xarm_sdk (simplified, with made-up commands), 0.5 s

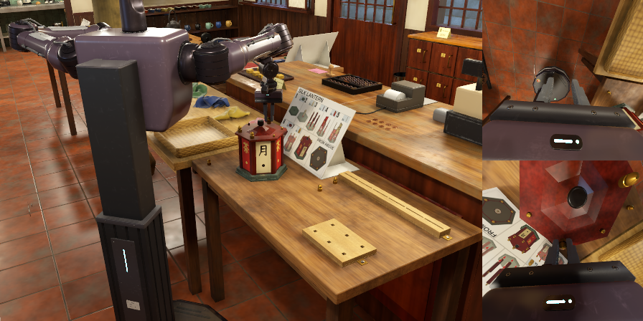R 609 -249 208, -1 0 -100, -16 99 0, 14. L 413 350 295, 0 -1 -100, 78 -63 0, 36. Base. Camera -1116 -697 826, 86 29 -41, 30 -95 -4
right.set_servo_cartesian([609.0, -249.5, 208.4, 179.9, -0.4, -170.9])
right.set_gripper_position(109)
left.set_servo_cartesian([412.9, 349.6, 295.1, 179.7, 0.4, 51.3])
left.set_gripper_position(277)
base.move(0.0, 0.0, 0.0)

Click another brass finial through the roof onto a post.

right.set_servo_cartesian([608.9, -249.4, 205.8, 179.9, -0.5, -170.9])
right.set_gripper_position(248)
left.set_servo_cartesian([412.8, 349.5, 294.8, 179.8, 0.3, 51.3])
base.move(0.0, -0.1, 0.0)
